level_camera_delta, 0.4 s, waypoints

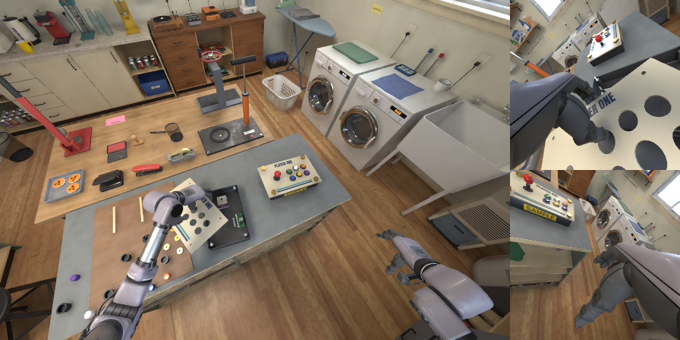R 459 661 80, 0 100 0, 20 0 98, 96, tips 15 -12 123, 26 105 124, 5 106 125, -16 106 122, -40 102 103. L -240 737 295, 2 100 7, -72 6 -69, 59, tips 15 -10 124, 24 -84 125, 5 -84 125, -12 -43 56, -28 -40 51. Base. Head 11 57. Camera 855, 0 84 54, 100 0 0

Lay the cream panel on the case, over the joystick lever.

R500500500500500500500 L653495479502557502485t507445479i498530494m500528491r500501500l500500500 E499500
